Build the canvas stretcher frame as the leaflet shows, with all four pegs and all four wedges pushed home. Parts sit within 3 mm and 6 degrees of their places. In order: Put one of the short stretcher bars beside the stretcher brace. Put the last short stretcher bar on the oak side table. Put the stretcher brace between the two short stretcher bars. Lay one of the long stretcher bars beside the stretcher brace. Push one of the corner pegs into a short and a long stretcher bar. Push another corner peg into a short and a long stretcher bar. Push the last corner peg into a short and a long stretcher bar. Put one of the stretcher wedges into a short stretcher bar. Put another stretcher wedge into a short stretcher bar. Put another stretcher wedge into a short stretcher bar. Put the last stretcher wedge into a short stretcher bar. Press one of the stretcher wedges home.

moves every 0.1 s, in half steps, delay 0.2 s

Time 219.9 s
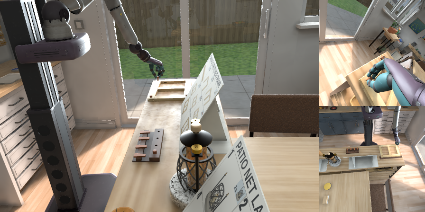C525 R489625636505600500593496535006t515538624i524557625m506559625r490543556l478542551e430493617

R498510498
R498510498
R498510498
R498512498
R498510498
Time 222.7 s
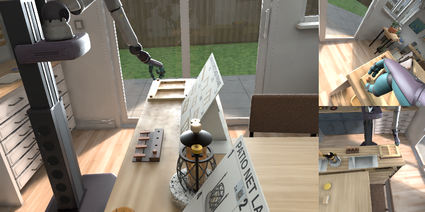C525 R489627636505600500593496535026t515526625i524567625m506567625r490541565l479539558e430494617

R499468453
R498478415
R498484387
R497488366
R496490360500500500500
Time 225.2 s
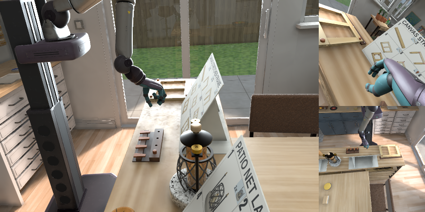C525 R488616509504600500593497535026t515526625i524567625m506567625r490540566l479539559e468486536

R497496356
R497496358500500502500
R497496358e485542423
R497496358e482544427
R497498358500500502500e479552424
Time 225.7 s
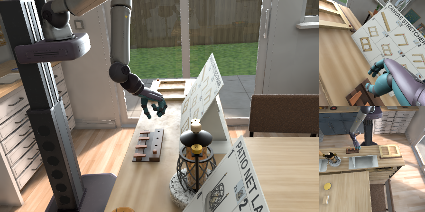C525 R487616480502600500594498535026t515526625i524567625m506567625r490540566l479539559e465491517

R496500360
R497510366500500502500
R498522378
R496532400
R496538431
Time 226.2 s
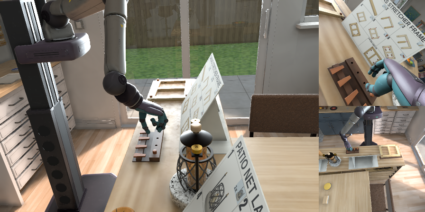C525 R487616450500600500594499535026t515526625i524567625m506567625r490540566l479539559e461502501

R498532459
hold
R499506494
hold
hold
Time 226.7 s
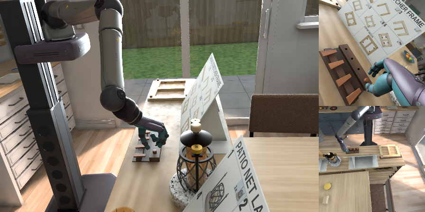C525 R487623438500600500594500535026t515526625i524567625m506567625r490540566l479539559e455514491

hold
hold
R497498504
R497498506
hold
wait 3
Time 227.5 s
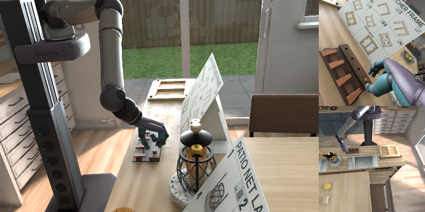C525 R487623438501600500594499535026t515526625i524567625m506567625r490540566l479539559e455514491

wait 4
R500502502500500502500
R502508502
R502514502
R499518504
R497520504
R497518504t500502500i499499500
R498514502t500506499i499497500m500499500r500500499l500500499
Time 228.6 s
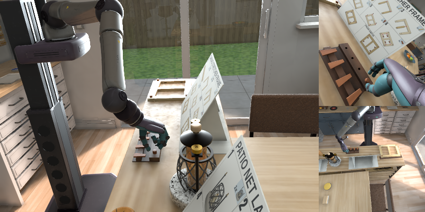C525 R487625438500600500594500535026t515526625i524567625m506567625r490540566l479539559e455516491

R500508500t500501500i500499500m500501501r499500500l501500500
R498504500m500499501r500500501
R498502502m500499500r500500501l500500501
hold
Rt500505500i500495500m500494500
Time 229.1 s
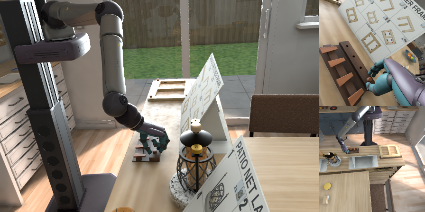C525 R487628438500600500594500535023t515529624i524566625m506567626r490540566l479539559e455518490

Rm500495500
Rt500506500i500495500m500495500
Rt500505500i500494500m500494500
Rt500505500i500495500
Rt500505500i500494500m500495500
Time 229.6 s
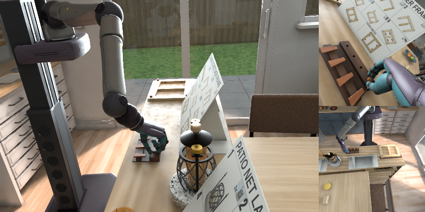C525 R487628438500600500594500535013t515533625i524561625m506561625r490540566l478539560e455518490

Rt500502499i499498499m500498499
Rt501508497i499497499m500496498r500500499l501500499
Rt501513495i498495498m500494497r500500497l501500497
Rt502517494i499493497m500493496
Rt501515495r500500497l501500497
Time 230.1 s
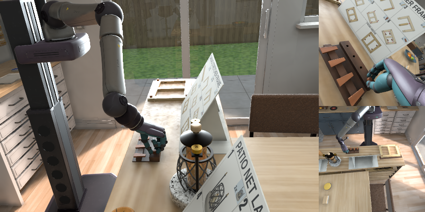C525 R487628439500600500594500535008t515535625i524557626m506557626r490540566l479539560e455518490

Rr500500497l501501497
Rr500500497
Ri498494498r500500497l500500498
Rr500500497l500500498
hold
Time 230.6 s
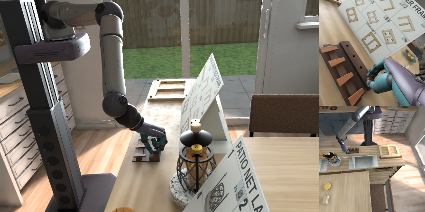C525 R487629438500600500594500535006t515536624i524556625m507558625r490540561l479540555e455518490

Rr500501497l500501498
R498496502
R498492502
R498486502
R498480502m499492497r499501499l500501499
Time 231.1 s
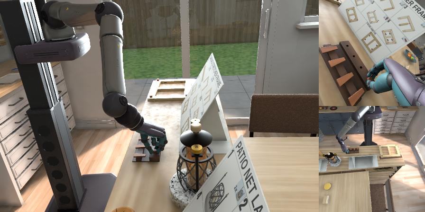C525 R487628438500600500594500535006t515536624i524557625m507558625r490541557l479540552e455518490

R500474502
R500468502
R501460510r500502499
R502450525
R509444550
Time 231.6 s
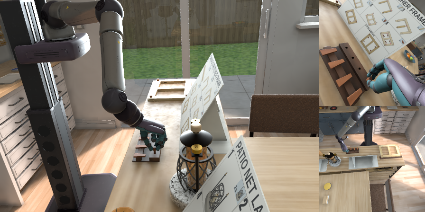C525 R487625438500600500594500535006t515537624i524557625m506557626r490542556l478541551e455515491

R517446579
R523452606
R526462623
R529470632
R529476636
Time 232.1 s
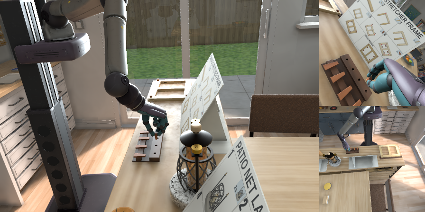C525 R490615449500600500594500535006t515537624i524557625m506557626r490543556l478541551e460503500

R531482636
R530486638502500498500
R530490638
R531492636
R531494636e507468590
